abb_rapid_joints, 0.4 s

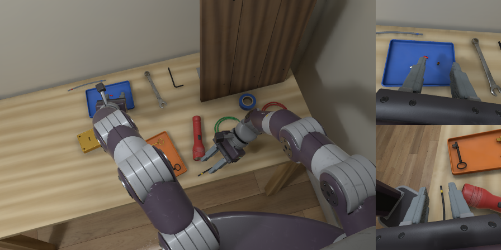R joints -29 65 44 42 -118 -57 -145, 348 164 72, -45 60 -67, 80 59 -1, 37. L joints 41 65 40 49 128 28 27, 559 516 81, 74 15 -66, 20 -98 0, 45. Torso joints 800. Base. Camera -28 159 1255, 39 7 -92, 10 -99 -3
T_ROB_R: MoveAbsJ [-29.5,65.3,44.3,41.8,-118.5,-57.1,-145.3], vmax, fine, tool0;
T_ROB_R: g_MoveTo 37.2;
T_ROB_L: MoveAbsJ [41.2,65.0,39.7,48.5,128.3,28.0,27.5], vmax, fine, tool0;
T_ROB_L: g_MoveTo 44.7;
Set_torso [799.9];
Set_base [0.0,0.0,0.0];

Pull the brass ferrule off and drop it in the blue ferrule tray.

T_ROB_R: MoveAbsJ [-23.8,49.3,48.4,52.2,-123.8,-60.6,-145.1], vmax, fine, tool0;
T_ROB_R: g_MoveTo 55.2;
T_ROB_L: MoveAbsJ [45.1,50.2,40.9,60.9,120.6,28.8,32.0], vmax, fine, tool0;
T_ROB_L: g_MoveTo 52.6;
Set_base [-0.1,-0.1,0.0];
